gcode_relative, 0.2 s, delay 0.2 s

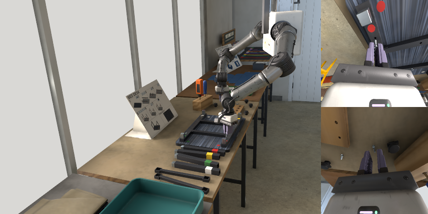R 393 -43 55, 0 0 -100, 99 10 0, 16. L 414 599 78, 0 -1 -100, 65 -76 0, 7. Base. Camera 565 2135 754, 13 -94 -32, -99 -11 -8

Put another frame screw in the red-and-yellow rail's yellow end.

T2 G91 G1 X0.1 Y-0.2 Z-0.7 A0.0 B0.0 C0.0 S0.0
